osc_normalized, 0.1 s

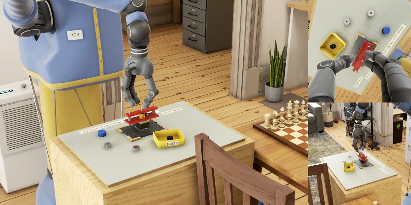R 720 -16 141, 0 -1 -100, -88 -47 0, 26, tips 0 -25 177, 15 24 178, -15 24 178. Camera 2249 -754 894, -81 42 -41, 47 88 -1

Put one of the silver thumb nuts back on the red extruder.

[0.127, -0.082, -0.037, 0.001, 0.002, 0.227, 0.65, 0.000, 0.000, 0.000, 0.000, 0.000, 0.000, 0.000, 0.000, 0.000]
